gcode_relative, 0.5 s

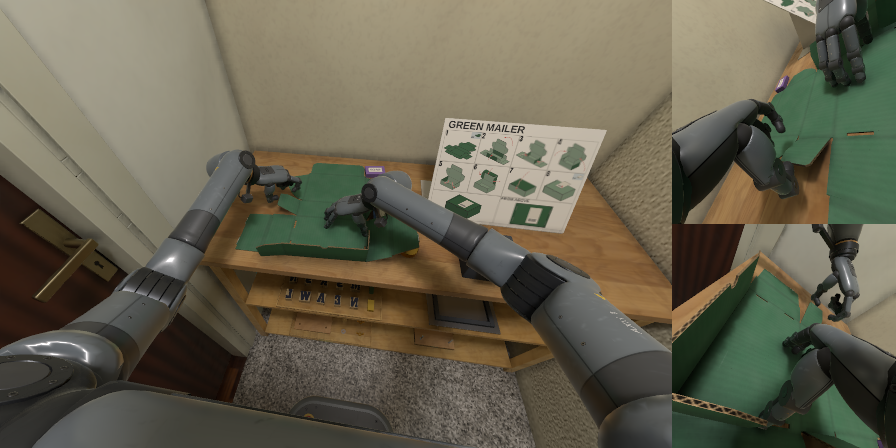R 612 49 16, 3 3 -100, 19 98 3, 96, tips 17 -13 121, 29 106 123, 6 108 124, -18 107 121. L 698 260 49, 22 -9 -97, -63 74 -22, 29, tips 16 -15 108, 27 -77 109, 6 -44 75, -13 -40 66. Base. Head 8 50. Camera 122 12 616, 64 9 -77, 14 -99 0

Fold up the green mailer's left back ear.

T1 G91 G1 X-0.4 Y0.7 Z-0.2 A0.0 B0.0 C0.0 S87.6
T1 M100 (thumb) -0.3 0.9 0.1
T1 M100 (middle) 0.0 -1.0 0.0
T2 G91 G1 X-0.5 Y-40.7 Z25.5 A-6.2 B0.1 C-5.3 S26.5
M100 (base) 0.0 0.0 -0.1
